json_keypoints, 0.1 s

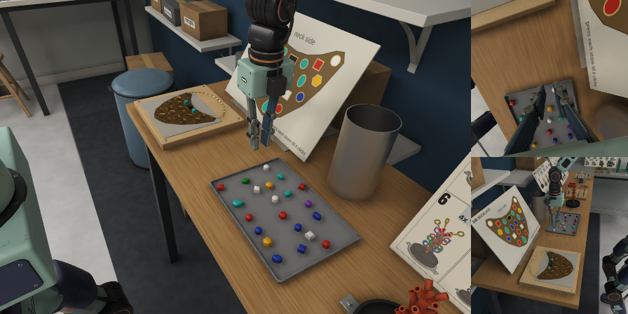R 533 58 79, 0 0 -100, 100 -9 0, 19. Base. Camera 163 -380 489, 44 64 -63, 83 -56 2
{"arm": {"points": [533.7, 58.5, 199.0, 514.0, 59.8, 79.1, 552.8, 56.4, 79.0]}, "base": [0.0, 0.0, 0.000]}

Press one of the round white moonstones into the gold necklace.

{"arm": {"points": [535.9, 36.2, 180.0, 516.4, 37.0, 60.0, 555.3, 33.6, 60.0]}, "base": [0.1, 0.1, 0.000]}
